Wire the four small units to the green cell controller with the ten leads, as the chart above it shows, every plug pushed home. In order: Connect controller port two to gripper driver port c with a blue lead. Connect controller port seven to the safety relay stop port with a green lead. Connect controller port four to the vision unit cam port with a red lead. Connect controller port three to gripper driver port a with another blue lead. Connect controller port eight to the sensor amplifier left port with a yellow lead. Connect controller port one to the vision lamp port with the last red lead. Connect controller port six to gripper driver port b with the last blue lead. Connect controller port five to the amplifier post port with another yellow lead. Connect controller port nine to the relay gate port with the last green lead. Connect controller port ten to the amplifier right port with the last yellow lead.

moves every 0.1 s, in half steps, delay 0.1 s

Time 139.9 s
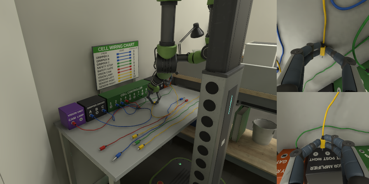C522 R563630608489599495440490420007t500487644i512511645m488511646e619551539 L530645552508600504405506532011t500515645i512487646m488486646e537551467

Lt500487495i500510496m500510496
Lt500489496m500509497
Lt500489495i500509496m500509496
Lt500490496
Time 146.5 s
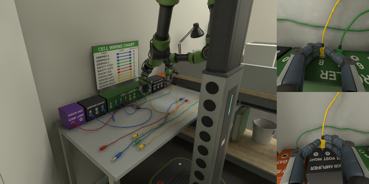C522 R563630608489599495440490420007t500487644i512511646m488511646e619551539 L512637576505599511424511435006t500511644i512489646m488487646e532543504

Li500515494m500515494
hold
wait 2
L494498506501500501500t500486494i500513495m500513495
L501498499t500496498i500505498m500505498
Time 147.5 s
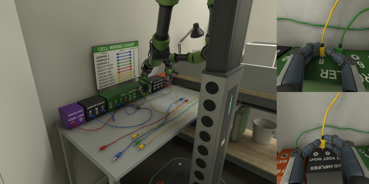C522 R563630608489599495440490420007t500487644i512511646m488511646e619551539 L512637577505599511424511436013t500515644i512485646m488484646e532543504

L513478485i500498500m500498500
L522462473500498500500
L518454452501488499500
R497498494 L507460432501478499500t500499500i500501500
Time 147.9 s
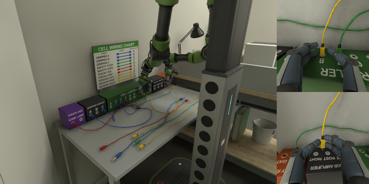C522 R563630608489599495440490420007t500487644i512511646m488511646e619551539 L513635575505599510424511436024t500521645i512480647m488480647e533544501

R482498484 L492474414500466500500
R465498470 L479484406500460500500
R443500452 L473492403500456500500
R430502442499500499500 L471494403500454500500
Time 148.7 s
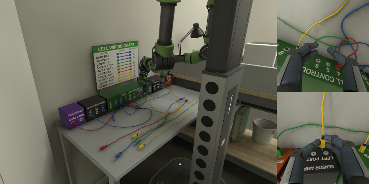C522 R550631598490599495440490420007t500487644i512511646m488511646e616551543 L508629549501599512455511411023t500520645i512480647m488480647e534551476

R487530498 L489498463
R494516500499500501500t500506498
Ri500495498m500495498
hold
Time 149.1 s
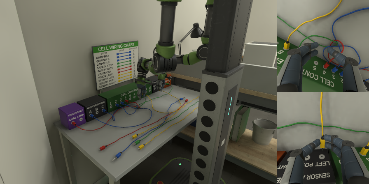C522 R547637597490599495440490420007t500486645i512510645m488511646e612551545 L506629541500599513466512407023t500520645i512480647m488480647e535551470

Ri500496498 L501500499
Rt500505498m500496498
Rm500496499
hold
hold
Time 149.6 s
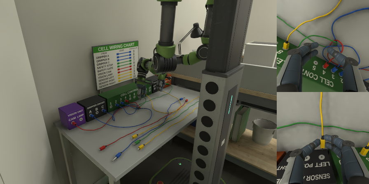C522 R547637597490599494440489420007t500486644i512511645m488511646e612551545 L506629541499599512466511407023t500520645i512480647m488480647e535551470

R496498504
R490498510
R487498515501502501500
R486498517
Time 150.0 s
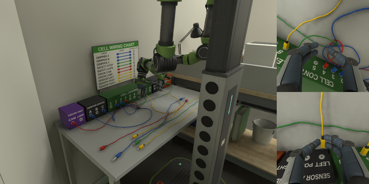C522 R546637597490599494440489420007t500486644i512511645m488511646e612551545 L506629541499599512466511407023t500520645i512480647m488480647e535551470

R486498517
R484498515
R484498515
R483498517
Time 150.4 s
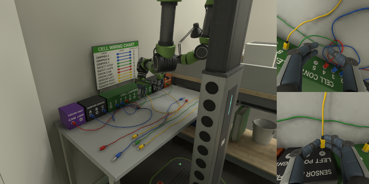C522 R544637600489599495440489421007t500486644i512511645m488511646e609551547 L506629541499599512466511407023t500520645i512480647m488480647e535551470

R483498517
R484498515t500507498i500495499m500494498
R483498517t500511496i500491497m500490496
R483498517t500513495i500490496m500489495
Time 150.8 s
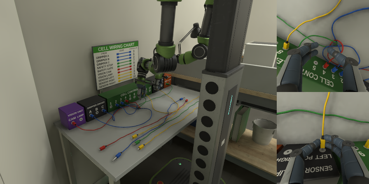C522 R541637603490599495440489421007t500487644i512511646m488511646e606551549 L506629541499599512466511407023t500520645i512480647m488480647e535551470

R481498518t500513494i500488495m500487495
R477496519t500514493i500487494m500486494
R478496518i500486494
Rt500515493i500487495
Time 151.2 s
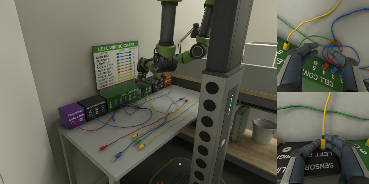C522 R539637605490599494440489421006t500488644i512511646m488512646e603550551 L506628541499599512466511407023t500520645i512480647m488480647e535551470

L500500500
Rm500485494
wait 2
R491498506501500501500t500508497i500493497m500492497
R497500500500500500500t500499500i500499500m500499500
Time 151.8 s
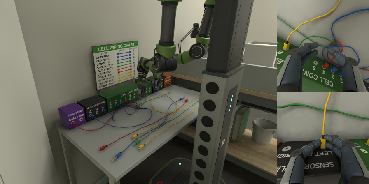C522 R539637605491599494440490421006t500489644i512511646m488512646e602550551 L506628541499599513466512407023t500520645i512480647m488480647e535551470

R499500499t500498500i500501500m500501500
Rt500498500i500503500m500503500
Rt500497500i500504500m500504500
R503496497t500495500i500505500m500506500 L500498494500498500500
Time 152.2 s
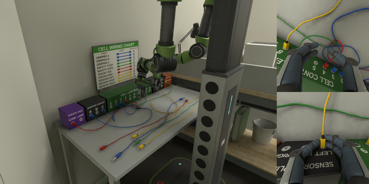C522 R539637605491599494440489421011t500485644i512514646m488514647e602550551 L506629541499599512466511407023t500520645i512480647m488480647e535551470

R514478486t500494501i500505500 L493498476500492500500
R527460474500502500500t500496501m500504500 L484498454497484500500
R543454461500512500500i500502500m500502500 L472500427497476500500
R553462454501524499500 L462500406497468500500
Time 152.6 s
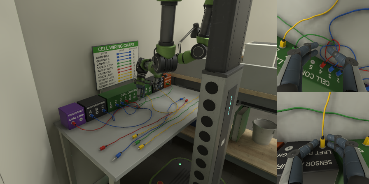C522 R541634603491599494439490421022t500480645i512519646m488519647e605551550 L504629538499599512471511405023t500520645i512480647m488480647e536551468

R559476451500536497500 L457502395499466501500
R559488454500544497500 L454504386499466501500
R554496458500548497500 L452506385497468500500
R553500463500548497500 L452506385497470500500
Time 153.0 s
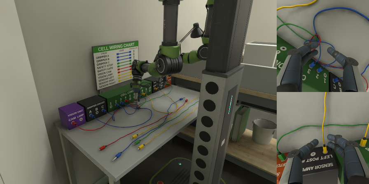C522 R550630596490599496425490434023t500480645i512520646m488520647e613551544 L497629521497599511488510401023t500520645i512480647m488480647e539551460

R552500464500548497500 L452504385497470500500
R552502464500548497500 L452504385499470501500
R553502463500550497500 L454504383497470503500
R554504461500550497500 L454506383497470503500
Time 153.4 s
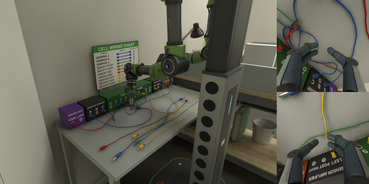C522 R558630590491600499411492456023t500480645i512520646m488520647e619551541 L489630503496599509505510401023t500520645i512480647m488480647e546550454

R554504461500550497500 L452506385496472501500
R556506460500548497500 L454506383497472500500
R553506460500548497500 L452506385497470500500
R556506460500548497500 L452506385496470501500
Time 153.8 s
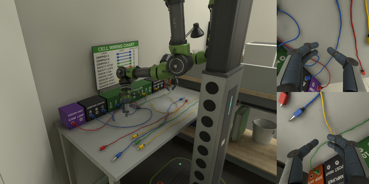C522 R566631584492600502402493482023t500480645i512520646m488520647e624550538 L482631485495600508520509403023t500520645i512480647m488480647e552550455

R554506461500548497500 L451506383496470501500
R556506460500548497500 L451504383496470501500
R554506458500548497500 L451504383496470501500
R554508458501550499500 L451504383496472501500
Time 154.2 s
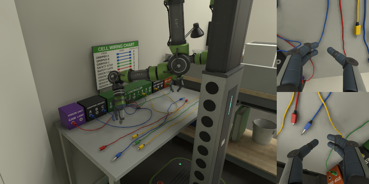C522 R575632578494600504401494508023t500480645i512520646m488520647e630549534 L474632467494600506537508407023t500520645i512480647m488480647e552550461

R556508460501550499500 L451506383496472501500
R554506461501550499500 L451506383496472501500
R554506461499548499500 L450506385496470499500
R553506460499548499500 L450504385496470499500
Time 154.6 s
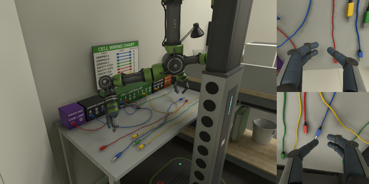C522 R584633572497600506406495535023t500480645i512520646m488520647e635548530 L466633448493600504551507414023t500520645i512480647m488480647e545551465

R550508463500548497500 L451506389496470499500
R547512465500546497500 L455508396496472501500
R536518474500538497500 L466516419496476501500
R523522483499530499500 L477520444497480500500
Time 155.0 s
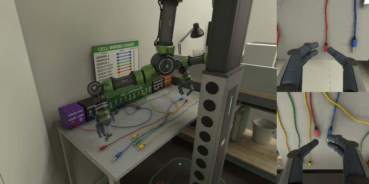C522 R591635566499600507419496558023t500480645i512520646m488520647e640545524 L459634431493600502564506423023t500520645i512480647m488480647e532551464

R513520490499518499500 L489518472
hold
hold
hold
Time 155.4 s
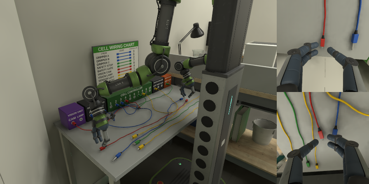C522 R593637564501600506425497566023t500480645i512520646m488520647e640545522 L456637426493600500569505428023t500520645i512480647m488480647e526551462

R501500501
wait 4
R501500501 L501498501
hold
hold
hold
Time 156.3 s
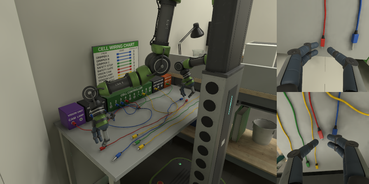C522 R593637565501600506425497566023t500480645i512520646m488520647e639545522 L456637426493600500569505428023t500520645i512480647m488480647e526551462

R500506497501492501500 L503506503
R499510493501484501500 L504512507501500501500
R496514490503478503500 L507516510501502501500
R496516490503476503500 L507518510503502503500
R496516490503476506500 L507518510
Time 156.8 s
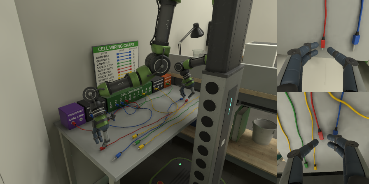C522 R593639564500600507421496561023t500480645i512520646m488520647e640545523 L457638427493600500569505428023t500520645i512480647m488480647e526551462

R496518490501478504500 L506520509501502501500
R497520491501484504500 L506522506
R497524494501490501500 L503522503500502503500
R499524499 L503522503
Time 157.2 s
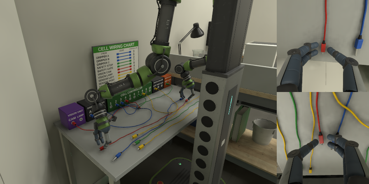C522 R592641562497600508414493551023t500480645i512520646m488520647e642545525 L457642428492600501568506427023t500520645i512480647m488480647e526551462

R500524500 L501520501
L501514501
hold
R500506500t500499501 Lt500501501
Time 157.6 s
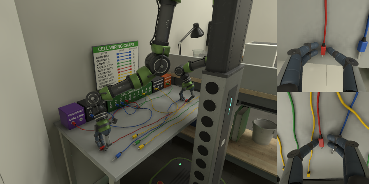C522 R592645562497600508413493549022t500480645i512520646m488520647e642545527 L458645429491600501568507427022t500520645i512480647m488480647e525550462

Rt500502501i500496500m500495500 Lt500498501i500504500m500505500
Rt500502501 Lt500497501i500505500
Rt500503501i500496500m500495500 Lt500496501i500505500m500505500
Rt500503501i500495500m500495500 Lt500495500i500505500m500505500
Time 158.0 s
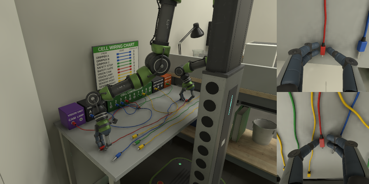C522 R592645562497600508413494549018t500482645i512517646m488517647e641545527 L458645428491600501568507427018t500519645i512483647m488483647e525550462

Rt500503501 L500508503t500497500i500501500m500501500
Rt500504500 Lt500495499i500504499m500504499
Rt500504499i500497499m500496499 Lt500491496i500507497m500508497
Rt500509497i500494498m500492497 Lt500489495i500509496m500510496
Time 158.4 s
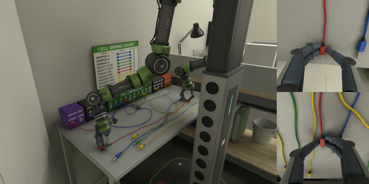C522 R592645562497600508413494549011t500484645i512513647m488513647e642545527 L458645428491600501568507427011t500515645i512486647m488486647e525550462

Rt500512495i500491496m500489495 Lt500491496i500508497
Rt500510496m500491496 Lt500491497i500509497
Ri500492497 Lt500489496m500510496
Li500510496
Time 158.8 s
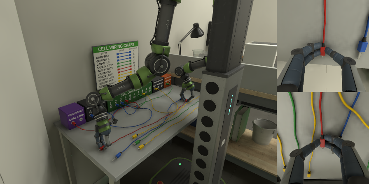C522 R592645562497600508413494549008t500486644i512512646m488511646e641545527 L458645428491600501568507427007t500513644i512488646m488488646e525550462

Rt500510496i500492497
Rm500491497
hold
R497498500 L501498501
R497492500 L503492503
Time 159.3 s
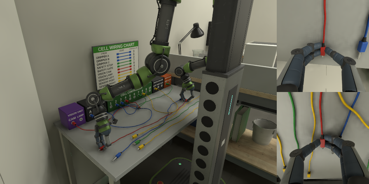C522 R592645562497600508413493549008t500487644i512512646m488511646e641545527 L458645428491600501568507427007t500513644i512488646m488488646e525550462

R496486499 L503486503
R500482497t500506498i500494498m500493497 L503480503t500491497i500508497m500508497
R500480497 L504480504t500493498i500506498m500506498
R501480496 L506480503
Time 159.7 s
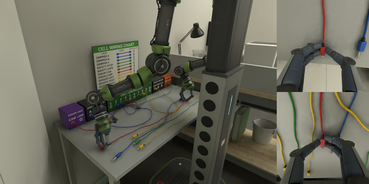C522 R591644562497600508413493549008t500486644i512512646m488511647e642545527 L458644429491600501568507427007t500513644i512488646m488488646e526551462

R500482497t500506498m500494497 L506480503t500493498
R499482496 L504480501t500494498i500506498
Li500505498m500505498
L501492501
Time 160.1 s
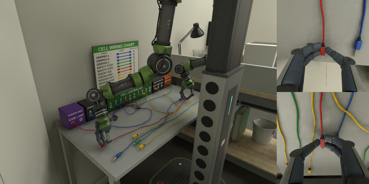C522 R591641561497600508413493549008t500486644i512512646m488511646e644544526 L458641429491600501568507427008t500513645i512488646m488488646e528551463

Lt500495498
hold
hold
R484486504500492500500 L497486517501510499500
R466474511500482500500 L491474537501520499500
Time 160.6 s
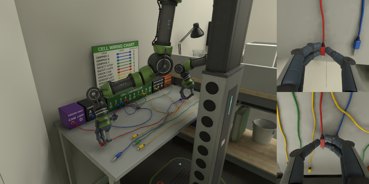C522 R591640561497600508413493549008t500486644i512512646m488511646e644544526 L458640430491600501568507427008t500513645i512488646m488488646e529551463

R437462524499472501500 L478462566500532500500
R417462535499466501500 L463460588500538500500
R403468549501464504500 L449466608500542500500
R397476561503462506500 L437474616503542500500
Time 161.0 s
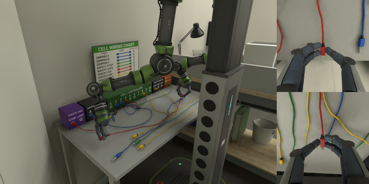C522 R583635564495600507408493539008t500486644i512512646m488511646e641546530 L456635438492600503557507418008t500513645i512488646m488488646e531551464

R396482568503462506500 L434480622503542500500t500493497i500506498
R393486568501462504500 L440484622503542500500t500492497i500507498m500506498
R393486562501462501500 L456486621503544500500m500507498
R393488551500460500500 L475488616503546500500t500492497i500508497
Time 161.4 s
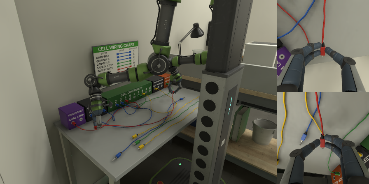C522 R566632574491599507402490519008t500486644i512512646m488511646e629550537 L445631456493600505537507407008t500513644i512488646m488488646e526551465

R398488532499458499500 L497490606503548500500
R405490514497458497500 L514492598503548500500
R415492496500456497500 L531494587503550500500
R422494483500456500500 L544496580503550500500t500494498i500506498m500505498
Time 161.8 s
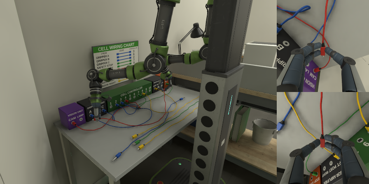C522 R550630580491599504400491496008t500486644i512512646m488511646e614551544 L443630474495600507512507401008t500513644i512488646m488488646e525550468

R428496469500456500500 L553498574503550500500t500496499i500504499m500504499
R433498459499456501500 L557498573503548500500
R436498451499456501500 L560498573503548500500t500495498
R437498449500456503500 L561500572503548500500
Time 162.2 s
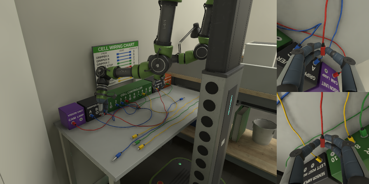C522 R537630577491600502404492473008t500486644i512512646m488511646e606551547 L450629487497600509485508402009t500514645i512488647m488488647e531551467

R440500447500456503500 L561500572503550500500t500496498i500504498m500503498
R439498448500456503500 L560500570503550500500m500504498
R440500447499454501500 L561498572503550500500t500496499
R439498448499456501500 L560498570503548500500t500495499
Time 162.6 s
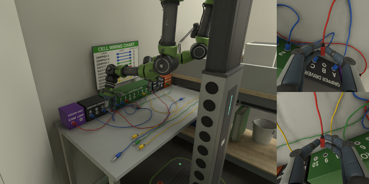C522 R527630569490599499414491450008t500486644i512512646m488511646e600550546 L459630498500600510459509409009t500514645i512488646m488488646e538551464

R441498448499456501500 L560498570503548500500t500493498i500506498m500505498
R444498451499460501500 L555500566503544500500t500491497m500506498
R454498458499466501500 L549498556501538499500t500493497m500505498
R465498470499474501500 L539500543501530499500
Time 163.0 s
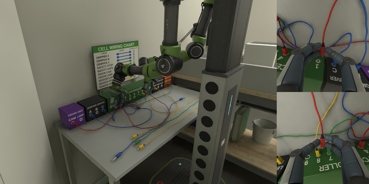C522 R517630560490599496428490431008t500486644i512512646m488511646e593549545 L468630510502599510437509423008t500513645i512488646m488488646e541551461

R481500480499484501500 L525498526t500496498i500505498m500504498
L514498514501510499500t500496499m500504499
hold
Lt500495498
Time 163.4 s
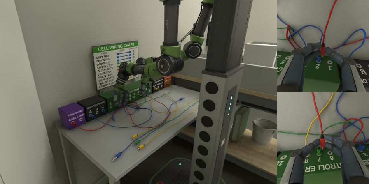C522 R513630556490599495437490423008t500486644i512512646m488511646e590548545 L473630515504599510427510432008t500514645i512488646m488488646e541551460

R503498500 Lt500494498
hold
Lt500495498 B500502500
Rm500495498 B499510500
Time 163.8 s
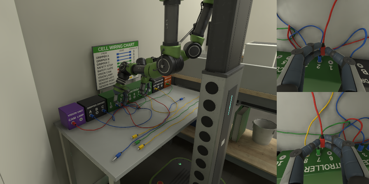C522 R513630556490599494437489423008t500486644i512512646m488511646e590548545 L473630516505599510427510433008t500514645i512488646m488488647e541551460

Li500504499 B499522500
B498534500
L496502490 B498544500
B497552501
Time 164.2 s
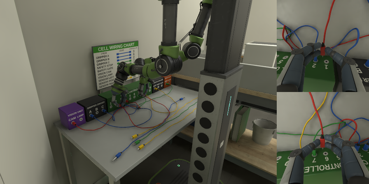C522 R509630552490599494437489423008t500486644i512512646m488511646e585548539 L469629511504599510427510433008t500513645i512488646m488488647e536551455

B497558501
B496561501
B496562500
Lt500496499i500505498 B496561500
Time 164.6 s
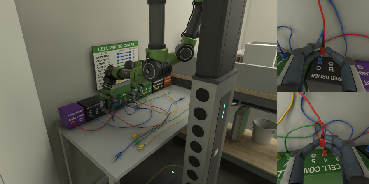C522 R492630533490599494437489423008t500486644i512512646m488511646e570548522 L453630492505599510427511433008t500513645i512488647m488488647e521551437

B497557500
B497551501
Lm500503499 B498543501
B498534500
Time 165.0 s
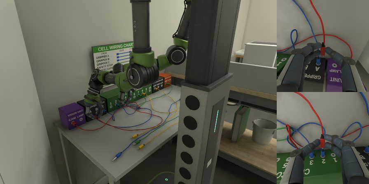C522 R477630515490599495437490423008t500486644i512512646m488511646e555548504 L438630474505599511427511433009t500514645i512488646m488488646e506551419

B499522500
B499510500
Li500504499
hold
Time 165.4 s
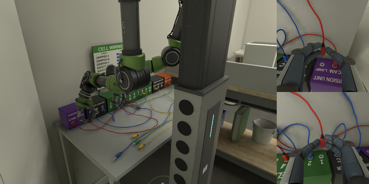C522 R470630507491599495437490423008t500486644i512512646m488511646e548548496 L431630466505599511427511432009t500514645i512488646m488488646e499551411

hold
Lt500496499
hold
hold
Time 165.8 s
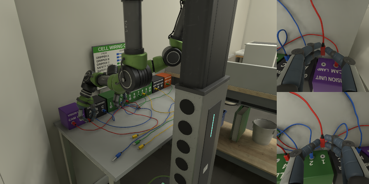C522 R471630508490599494437489423008t500486644i512512646m488511646e548548496 L432629467504599510427510432009t500514645i512488647m488488647e499551412

Li500503498m500502499
Lt500497498
Lt500497499i500503499
hold
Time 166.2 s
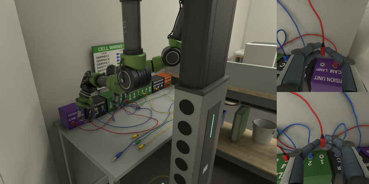C522 R470630507490599494437489423008t500486644i512512646m488511646e548548496 L431630466505599510427511432009t500514645i512488646m488488646e499551412

Lt500495499i500505499m500504499
Lt500495498i500505498
hold
R494504506i500493497m500495499 L494502506
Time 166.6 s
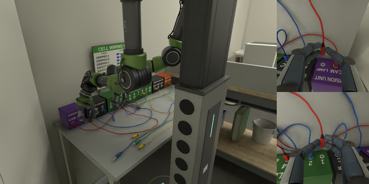C522 R471630507490599494437489423008t500486644i512512646m488511646e548548496 L432630466505599510427510432009t500514645i512488647m488488647e499551412

R481512521 L480512522m500503499
R470526532 L468524533t500496499i500504499
R468538533 L468538533
R475540524 L475540524
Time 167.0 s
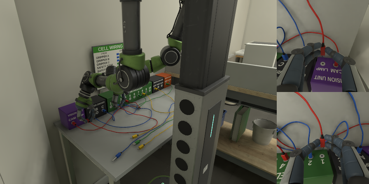C522 R468631510490599494437489423008t500486644i512511646m488511647e545547497 L429631469505599510427510433008t500514645i512488646m488488647e497551414

R487528512t500508497i500492497m500493497 L487530512
Rt500509497
Rt500506498i500494497m500495498
L504498499501500501500m500502499
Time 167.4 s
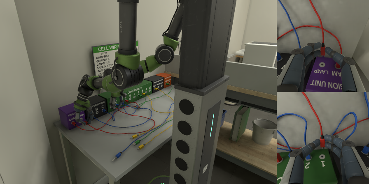C522 R465637513490599494437489423008t500486644i512511646m488511646e539545498 L426637472505599510427511432009t500514645i512488647m488488647e493551419

Ri500494498 Lt500496499
Li500503499
Lt500497499
hold
